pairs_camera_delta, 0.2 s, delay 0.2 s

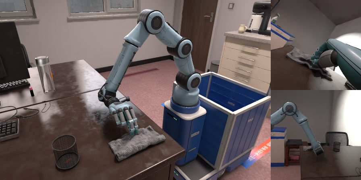R -11 178 804, 36 89 -28, 32 -40 -86, 0, tips 18 50 149, 28 62 149, 7 60 150, -12 51 67, -26 50 61. Camera 558, 0 -89 -45

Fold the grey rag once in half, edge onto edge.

position x=-2 y=-6 z=+9 rotation rx=+0.2 ry=+0.0 rz=+0.0 thumb thumb_x=+2 thumb_y=+20 thumb_z=-7 index index_x=-2 index_y=-6 index_z=-2 middle middle_x=-1 middle_y=-9 middle_z=-4 ring ring_x=+0 ring_y=+0 ring_z=+0 little little_x=+1 little_y=-1 little_z=+0
